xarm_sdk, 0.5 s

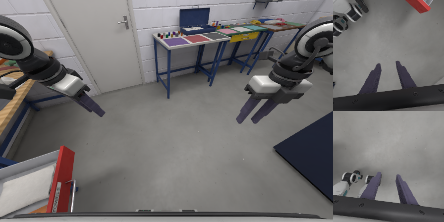R 400 -299 1002, -1 0 -100, 0 -100 0, 45. L 435 272 1011, 19 -9 -98, 42 91 0, 45. Base. Head 0 48. Camera 149 0 1327, 67 0 -74, 0 -100 0
right.set_servo_cartesian([400.2, -299.0, 1002.1, -179.9, 0.3, 0.0])
right.set_gripper_position(302)
left.set_servo_cartesian([435.0, 272.4, 1011.3, -179.8, 12.0, 155.0])
left.set_gripper_position(300)
base.move(0.0, 0.0, 0.0)
head.move(0.0, 48.0)

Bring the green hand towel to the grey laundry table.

right.set_servo_cartesian([400.0, -298.7, 1002.3, -179.9, 0.1, -0.1])
left.set_servo_cartesian([434.9, 272.6, 1011.2, -179.8, 11.9, 155.0])
base.move(98.4, 12.7, 14.6)
